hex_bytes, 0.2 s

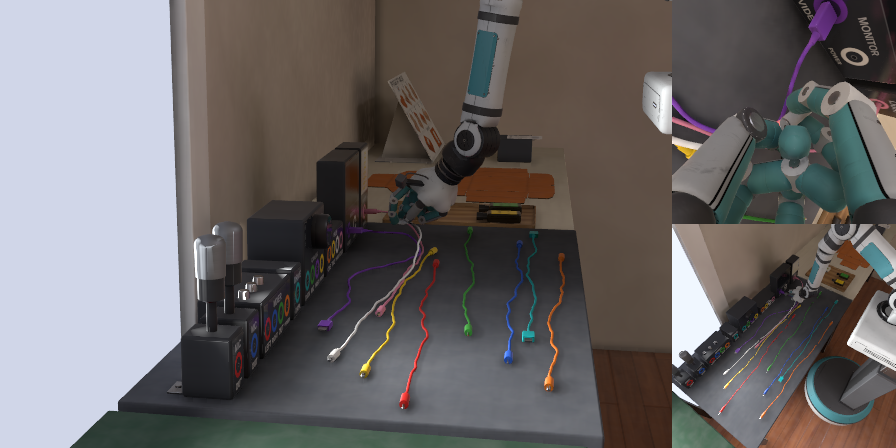R 139 460 2108, -52 74 42, 41 -21 89, 17, tips 0 14 125, 17 -6 146, 10 14 146, 15 -11 103, 22 8 80. Base. Camera 519, 0 21 98, 100 0 0

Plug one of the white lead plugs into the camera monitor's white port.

8538D687E91F85A6C7D5E800800800800800800800800800800800800800800800800800800
